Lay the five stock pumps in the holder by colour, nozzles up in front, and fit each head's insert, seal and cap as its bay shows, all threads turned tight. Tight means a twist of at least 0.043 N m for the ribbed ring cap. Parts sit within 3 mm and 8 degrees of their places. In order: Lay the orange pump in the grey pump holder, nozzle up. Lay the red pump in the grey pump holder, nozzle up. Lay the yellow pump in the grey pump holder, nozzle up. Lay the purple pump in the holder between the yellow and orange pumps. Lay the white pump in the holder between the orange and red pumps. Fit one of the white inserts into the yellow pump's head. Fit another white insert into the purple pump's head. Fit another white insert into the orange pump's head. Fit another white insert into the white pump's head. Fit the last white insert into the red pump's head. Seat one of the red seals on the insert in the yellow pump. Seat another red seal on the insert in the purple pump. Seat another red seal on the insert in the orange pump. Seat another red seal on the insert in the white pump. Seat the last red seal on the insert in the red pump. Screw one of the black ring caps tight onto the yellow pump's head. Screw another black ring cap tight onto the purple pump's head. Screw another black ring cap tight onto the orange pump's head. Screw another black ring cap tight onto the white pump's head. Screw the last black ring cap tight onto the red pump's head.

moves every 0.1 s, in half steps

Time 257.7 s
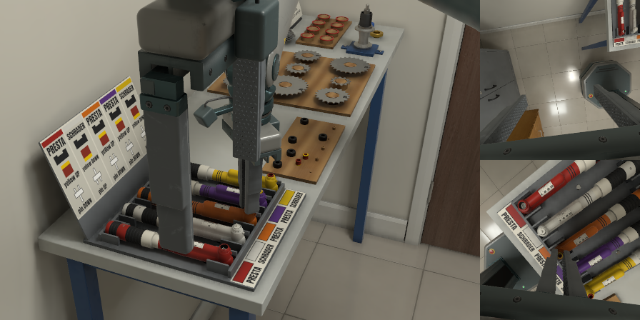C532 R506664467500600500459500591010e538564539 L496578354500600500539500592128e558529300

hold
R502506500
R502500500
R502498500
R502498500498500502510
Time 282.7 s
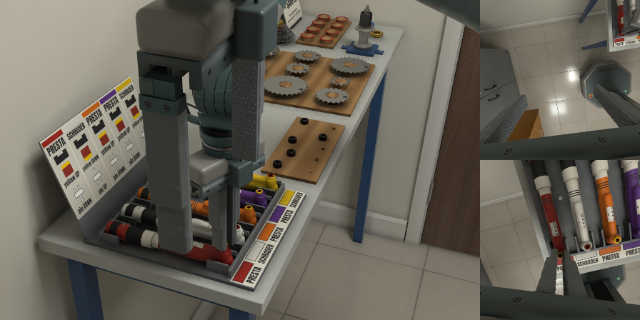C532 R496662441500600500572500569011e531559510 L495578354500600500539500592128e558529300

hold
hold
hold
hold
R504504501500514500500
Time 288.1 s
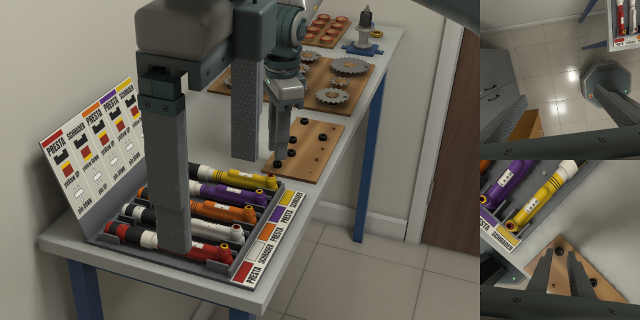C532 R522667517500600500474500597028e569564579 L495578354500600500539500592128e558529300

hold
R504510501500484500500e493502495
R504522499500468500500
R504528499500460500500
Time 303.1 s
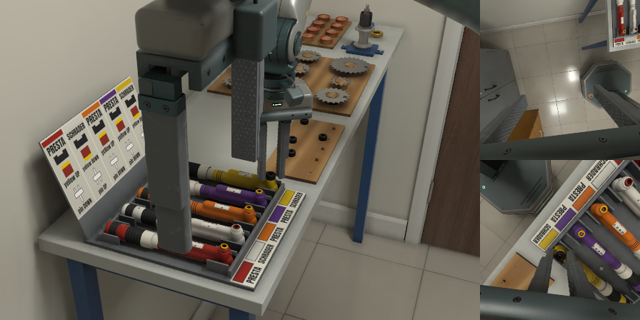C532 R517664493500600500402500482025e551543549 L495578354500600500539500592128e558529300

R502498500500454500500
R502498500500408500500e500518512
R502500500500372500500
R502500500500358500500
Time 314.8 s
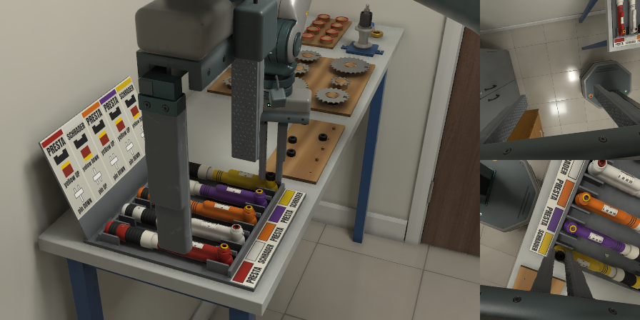C532 R517664492500600500401500516019e551541547 L495578354500600500539500592128e558529300

hold
hold
hold
R504498501500502500510
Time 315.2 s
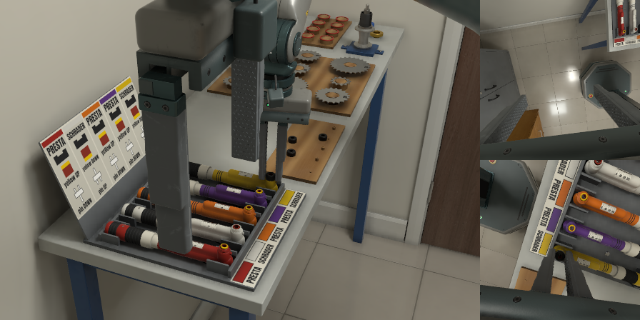C532 R517664492500600500402500518019e551541547 L495578354500600500539500592128e558529300

R504498501500500500508
hold
hold
R502496500
R502484500
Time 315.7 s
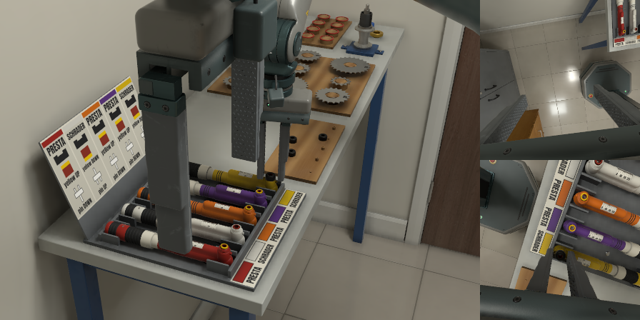C532 R517664492500600500402500518027e551541547 L495578354500600500539500592128e558529300

R502472502
R505468507500488500500
R508472514500476500500
R509480518500464500500
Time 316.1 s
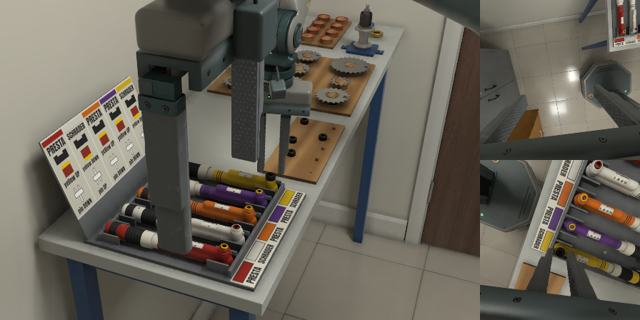C532 R517660493500600500401500513027e553539549 L495578354500600500539500592128e558529300

R510488520500456500500
R511492527500444500500
R514494533500430500500
R518494546500404500500
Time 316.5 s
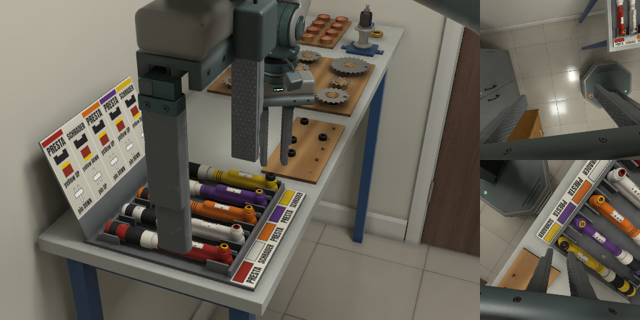C532 R518659497500600500401500485027e556540554 L495578354500600500539500592128e558529300

R522496555500382502500e537524562
R525496564500366502500e544524567
R526498566500360502500e547540574
R527498564500358500500e552572591
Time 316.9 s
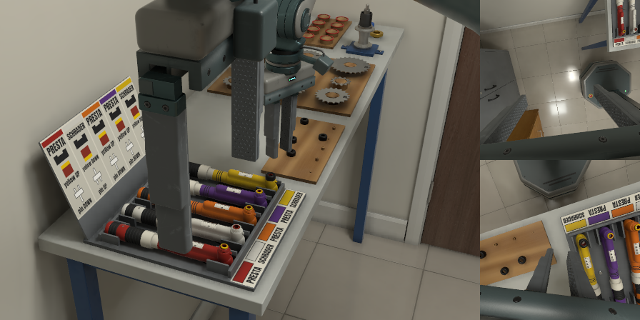C532 R522658506500600499432499427027e562544565 L495578354500600500539500592128e558529300

R525500564502358500500e554584592
R524500566502360500500e556574582
R524502566502362500500e557574574
R525504564500366500500
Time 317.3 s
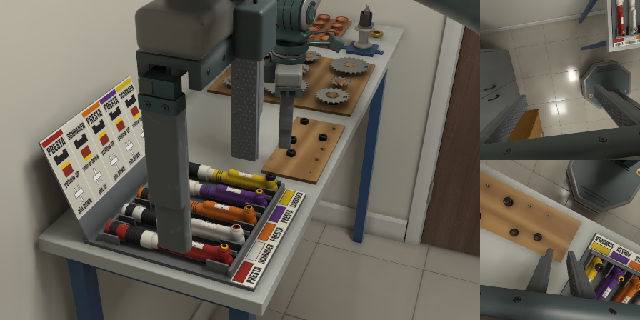C532 R525658516500600500502500400027e571556578 L495578354500600500539500592128e558529300

R523508559500370500500
R522514557500378500500
R521520553500388500500
R517534540500412500500e526528523
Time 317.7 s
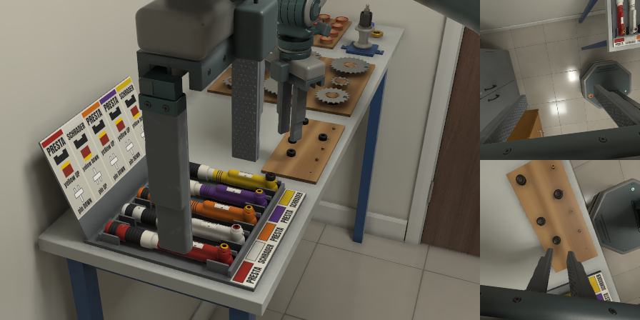C532 R528660524500600500558500419027e579563586 L495578354500600500539500592128e558529300

R513546529500440500500e514526515
R507542516500466500500
R505526507500484500500
hold
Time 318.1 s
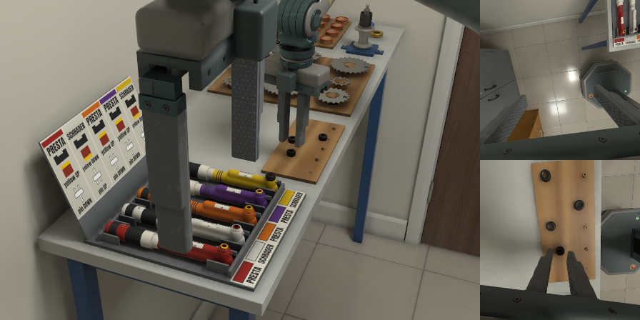C532 R530667528500600500582499443027e581567588 L495578354500600500539500592128e558529300

hold
hold
R502510498500514500500
R502522498500524500500
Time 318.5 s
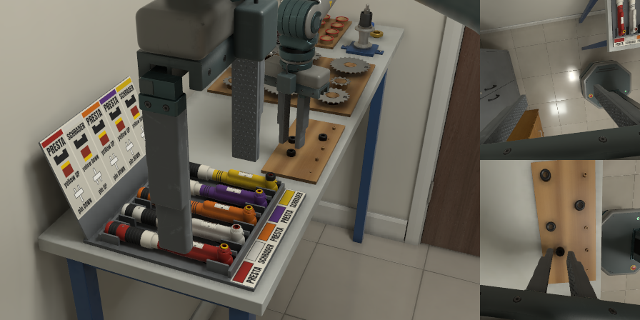C532 R530668528500600500581500441027e581567588 L495578354500600500539500592128e558529300

R502530498500524500500
R502528498
R502522500
R502514500
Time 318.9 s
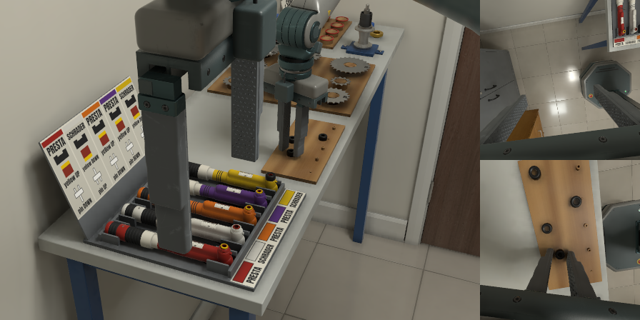C532 R530672528500600500575499434027e580570588 L495578354500600500539500592128e558529300

R502508500
R502504500500500502494
hold
R504500501500500500494
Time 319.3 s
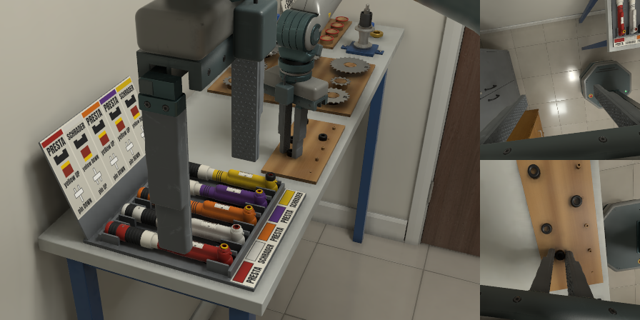C532 R529673528500600500575500434019e580571588 L495578354500600500539500592128e558529300

hold
R504498501500500500494
hold
R502496500
R502486500
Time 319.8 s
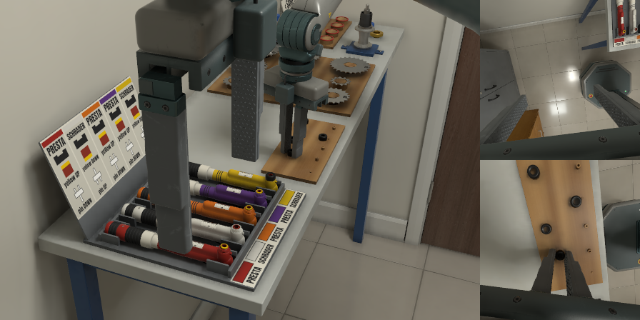C532 R530673528500600500575500434019e580571588 L495578354500600500539500592128e558529300

R502472500
R502446500500498500500
R499424494500488500500
R492406476500460500500e497444485
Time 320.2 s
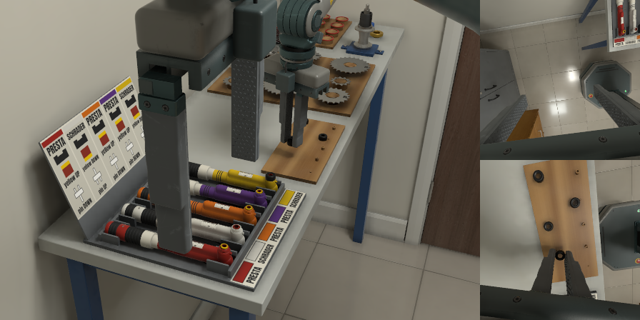C532 R529665528500600500577500437019e581567588 L495578354500600500539500592128e558529300

R486404457500426500500e480440474
R479420437500396500500
R475444426500378500500
R474468422500370500500e437488454
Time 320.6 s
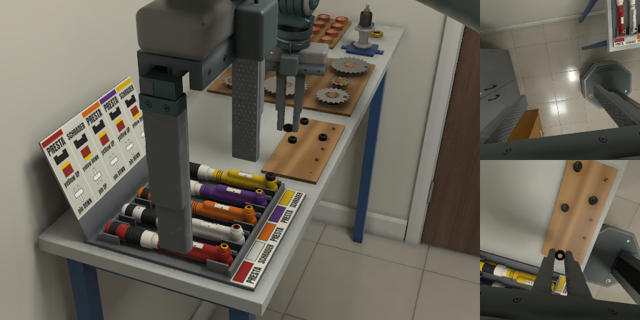C532 R526653518500600500599500486019e577560583 L495578354500600500539500592128e558529300

R472484421500366500500e432500451
R472492421500364500500e432502449
R472496420500364500500
R472498420500364502500
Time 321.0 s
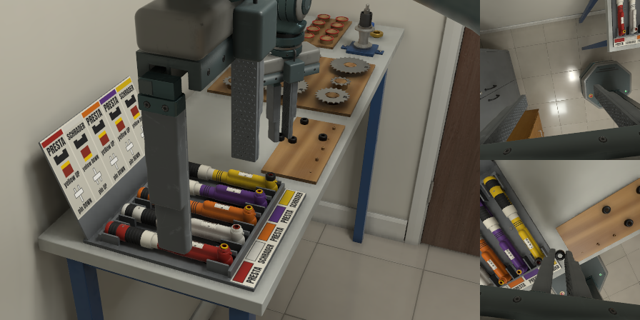C532 R521651505500600500583500556019e566559575 L495578354500600500539500592128e558529300

R472498420500364502500
R472500421500364502500e439516444
R474500422500364500500e440512440
R475500426500372500500
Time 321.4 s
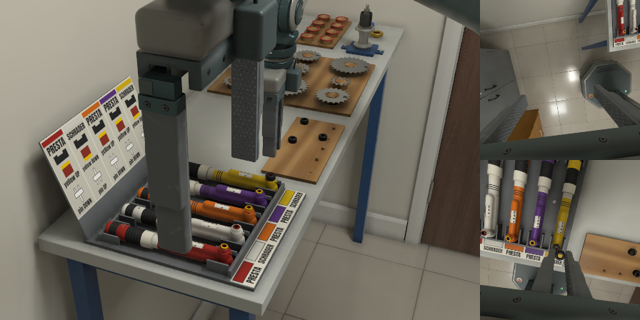C532 R516652493500600500523500597019e556562566 L495578354500600500539500592128e558529300

R476502430500382502500
R479504437500394502500
R482508446500406502500
R486516457500424500500
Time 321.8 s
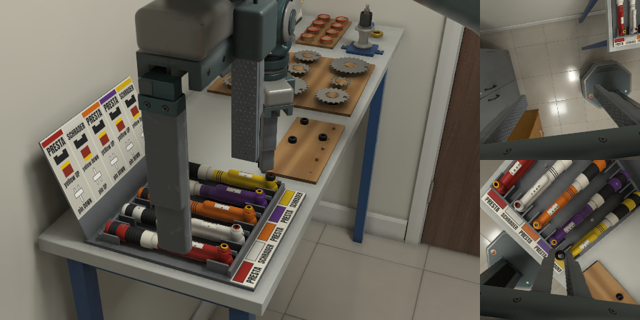C532 R513653483500600500466500594019e549565559 L495578354500600500539500592128e558529300

R490522466500440500500
R494518478500462500500e482514478
R498510489
hold
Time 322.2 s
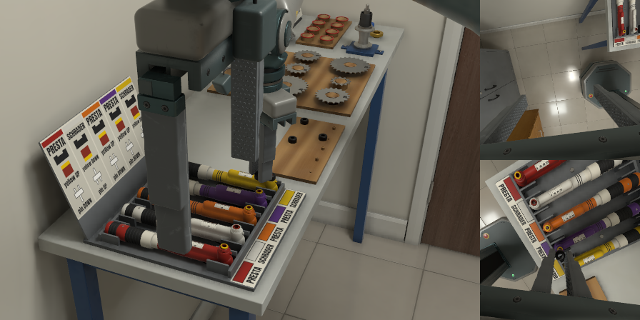C532 R511655479500600500447500585019e546567555 L495578354500600500539500592128e558529300

hold
hold
hold
R504516503
R504532503
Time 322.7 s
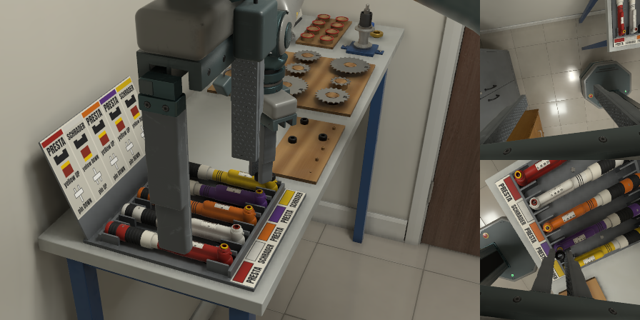C532 R511657479500600500447500585019e545567554 L495578354500600500539500592128e558529300

R504540503
R504534501500496500500
R502524500500484500500
R502514500500468500500
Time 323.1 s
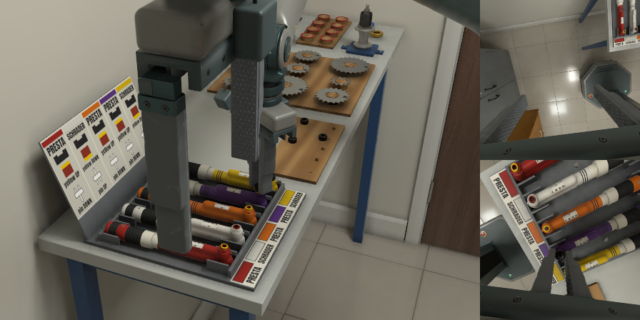C532 R511662480500600500443500582019e545571554 L495578354500600500539500592128e558529300

R502508500500456500500
R502504500500450502500
R502502502498448502500
R502502502500450500500
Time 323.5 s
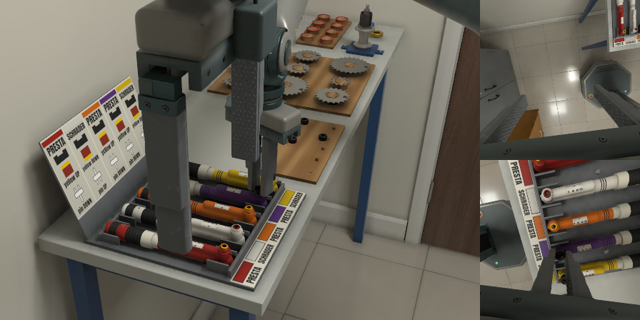C532 R511663480500600500424500564019e545573555 L495578354500600500539500592128e558529300

R502502500500464500500
Re497500495
hold
hold
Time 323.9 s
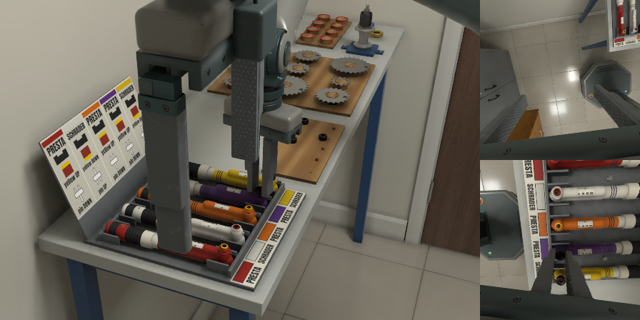C532 R511664480500600500416500555019e544573554 L495578354500600500539500592128e558529300

hold
hold
R504498501498528500500
R504500501498560500500
R504500501500596500500e500496500
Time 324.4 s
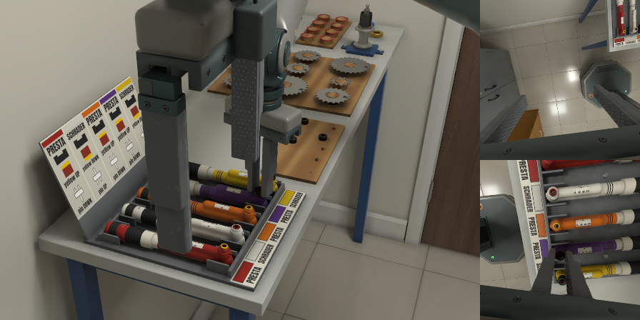C532 R511664480500600500423500564019e545573555 L495578354500600500539500592128e558529300

R504500501500620500500
R502500500500634500500
R502500500500640500500e497494493
R502500500500642500500
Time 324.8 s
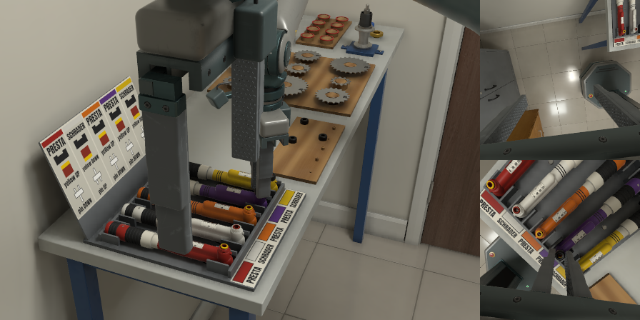C532 R511664479500600500480500598019e544572554 L495578354500600500539500592128e558529300

R502500502500644500500
R502500502500644500500
R502500502500646500500e500494500
R502500502500646502500
